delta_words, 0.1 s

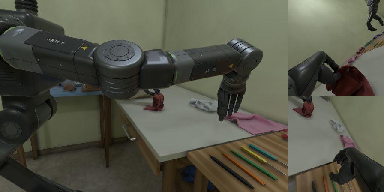R 272 198 521, 0 100 0, 42 0 91, 37, tips 15 21 124, 21 73 125, 4 73 125, -12 73 122, -28 75 109. L 88 243 965, 76 60 -23, -57 80 18, 1, tips 15 -34 124, 21 -50 126, 9 -50 127, -13 -48 122, -28 -49 109. Base. Camera 1139, 1 26 96, 100 -4 0

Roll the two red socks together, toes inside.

R right 0 tipaway 0 open 1t500500500i500500500m500499500r500499500l500500500 L left 4 down 4 near 2 tipnear 2 ccw 1 tipright 5 close 1t504468485i498520491m496513493r500500500l500500500 B500500500
